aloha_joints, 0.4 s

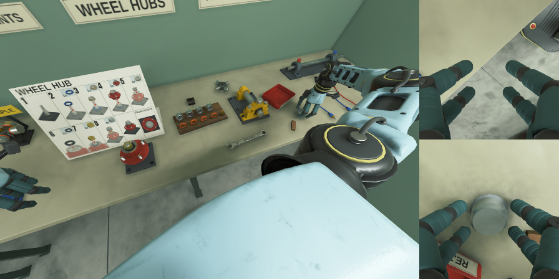R joints 79 95 -109 54 -70 67 0, 254 -731 30, 0 0 -100, -71 71 0, 48, tips 18 -33 131, 19 32 131, -19 32 131, -19 -32 131. L joints 112 69 -108 111 -82 89 -109, 437 302 188, 0 0 -100, -87 -50 0, 36, tips 19 26 131, 19 -26 131, -19 -26 131, -19 26 131. Torso joints 734. Base. Head -35 58. Camera 109 -41 570, 43 -30 -85, -57 -82 0
[1.947, 1.204, -1.888, 1.945, -1.435, 1.555, -1.900, 0.32, 0.019, 0.026, 0.131, 0.019, -0.026, 0.131, -0.019, -0.026, 0.131, -0.019, 0.026, 0.131, 1.372, 1.653, -1.899, 0.938, -1.224, 1.165, -0.007, 0.43, 0.018, -0.033, 0.131, 0.019, 0.032, 0.131, -0.019, 0.032, 0.131, -0.019, -0.032, 0.131, 0.734, 0.000, 0.000, 0.000, -0.603, 1.013]

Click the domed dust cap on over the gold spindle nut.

[1.946, 1.204, -1.889, 1.946, -1.435, 1.554, -1.900, 0.33, 0.019, 0.026, 0.131, 0.019, -0.026, 0.131, -0.019, -0.025, 0.131, -0.019, 0.025, 0.131, 1.358, 1.639, -1.918, 0.925, -1.197, 1.142, -0.015, 0.36, 0.018, -0.027, 0.131, 0.019, 0.026, 0.131, -0.019, 0.026, 0.131, -0.019, -0.026, 0.131, 0.734, 0.000, 0.000, 0.000, -0.602, 1.013]
